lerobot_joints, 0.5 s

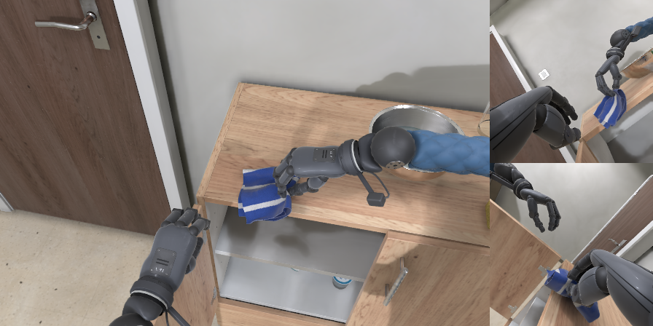R joints -19 79 41 130 70 -45 19, 533 -370 851, 32 11 -94, 89 31 34, 0, tips 16 46 120, 24 57 124, 6 58 124, -13 54 121. L joints 93 12 -84 80 -52 10 128, 624 -186 873, 20 -72 -67, -18 64 -75, 15, tips 17 -31 124, 25 -62 125, 6 -63 124, -14 -63 121. Torso joints 158. Camera 339 95 1513, 36 -55 -75, -85 -52 -2
{"right_j1.pos": -18.9, "right_j2.pos": 78.8, "right_j3.pos": 41.3, "right_j4.pos": 129.8, "right_j5.pos": 70.4, "right_j6.pos": -45.1, "right_j7.pos": 18.7, "right_grip.pos": 0, "right_thumb_x.pos": 16.0, "right_thumb_y.pos": 46.4, "right_thumb_z.pos": 120.3, "right_index_x.pos": 24.5, "right_index_y.pos": 57.4, "right_index_z.pos": 123.8, "right_middle_x.pos": 5.6, "right_middle_y.pos": 58.4, "right_middle_z.pos": 123.8, "right_ring_x.pos": -13.2, "right_ring_y.pos": 53.7, "right_ring_z.pos": 121.0, "left_j1.pos": 92.9, "left_j2.pos": 12.1, "left_j3.pos": -83.6, "left_j4.pos": 80.1, "left_j5.pos": -51.8, "left_j6.pos": 9.5, "left_j7.pos": 128.3, "left_grip.pos": 15, "left_thumb_x.pos": 17.0, "left_thumb_y.pos": -31.1, "left_thumb_z.pos": 123.7, "left_index_x.pos": 24.9, "left_index_y.pos": -62.4, "left_index_z.pos": 124.7, "left_middle_x.pos": 5.6, "left_middle_y.pos": -62.5, "left_middle_z.pos": 124.3, "left_ring_x.pos": -14.0, "left_ring_y.pos": -62.6, "left_ring_z.pos": 120.9, "t1.pos": 157.8}

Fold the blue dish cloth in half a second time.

{"right_j1.pos": -22.9, "right_j2.pos": 67.2, "right_j3.pos": 45.0, "right_j4.pos": 133.6, "right_j5.pos": 70.4, "right_j6.pos": -45.5, "right_j7.pos": 10.1, "right_grip.pos": 0, "right_thumb_x.pos": 21.1, "right_thumb_y.pos": 69.0, "right_thumb_z.pos": 108.1, "right_index_x.pos": 23.5, "right_index_y.pos": 42.0, "right_index_z.pos": 117.5, "right_middle_x.pos": 5.6, "right_middle_y.pos": 50.2, "right_middle_z.pos": 120.5, "right_ring_x.pos": -13.2, "right_ring_y.pos": 53.6, "right_ring_z.pos": 121.0, "left_j1.pos": 92.8, "left_j2.pos": 12.0, "left_j3.pos": -83.5, "left_j4.pos": 80.0, "left_j5.pos": -51.9, "left_j6.pos": 9.6, "left_j7.pos": 128.2, "left_grip.pos": 15, "left_thumb_x.pos": 16.8, "left_thumb_y.pos": -30.7, "left_thumb_z.pos": 123.5, "left_index_x.pos": 24.8, "left_index_y.pos": -62.3, "left_index_z.pos": 124.7, "left_middle_x.pos": 5.6, "left_middle_y.pos": -61.8, "left_middle_z.pos": 124.3, "left_ring_x.pos": -13.9, "left_ring_y.pos": -62.6, "left_ring_z.pos": 120.8, "t1.pos": 158.0}
